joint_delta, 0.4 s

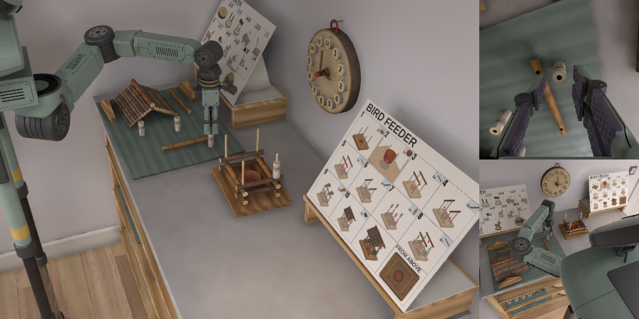R joints -57 102 86 103 78 92 -31, 720 41 88, 0 0 -100, -26 -97 0, 35. Torso joints 603. Base. Camera 233 -1357 982, 32 76 -57, 92 -38 1

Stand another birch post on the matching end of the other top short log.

R500483524510522480494500 B500500500
